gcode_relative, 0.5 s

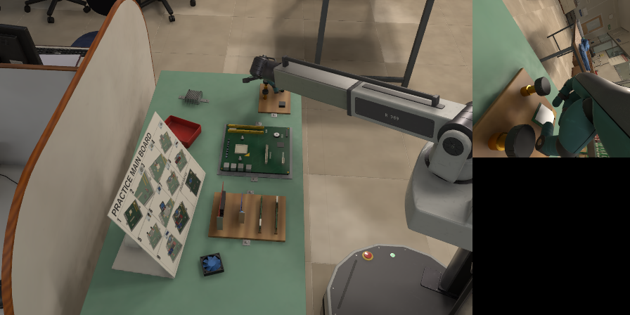R 744 -382 27, -36 -21 -91, 31 -95 10, 13, tips 17 25 105, 17 69 105, 7 37 87, -9 32 78, -18 32 70. Base. Camera 185 1138 1228, 31 -63 -71, -90 -44 0

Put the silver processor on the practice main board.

G91 G1 X-2.1 Y-0.9 Z-5.9 A0.0 B-0.1 C0.0 S12.8
